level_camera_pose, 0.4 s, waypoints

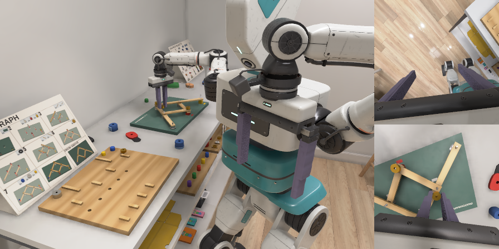R -145 574 1456, 0 100 0, -79 0 -62, 25. L 155 335 477, 0 100 0, -57 0 82, 128. Base. Camera 1442, -1 43 90, 100 2 0
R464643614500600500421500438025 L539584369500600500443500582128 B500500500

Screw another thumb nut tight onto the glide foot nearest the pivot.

R464644613500600500421500438000
